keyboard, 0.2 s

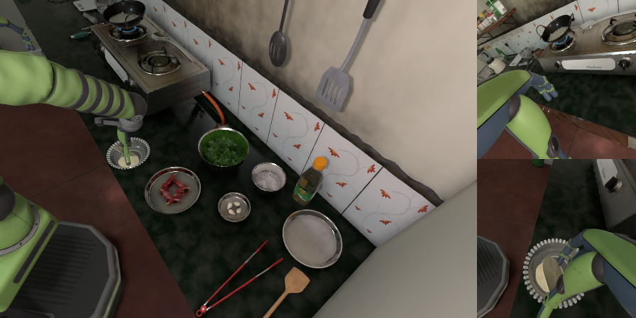R -345 706 556, -12 94 -31, -41 24 88, 51, tips 15 -5 144, 15 88 144, 7 34 73. L -693 483 763, 0 100 0, -12 0 -99, 118, tips 15 27 141, 23 -110 144, 6 -110 144. Camera 780, 5 78 62, 100 -7 0

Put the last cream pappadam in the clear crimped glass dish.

R> d1 f15 s1 x15
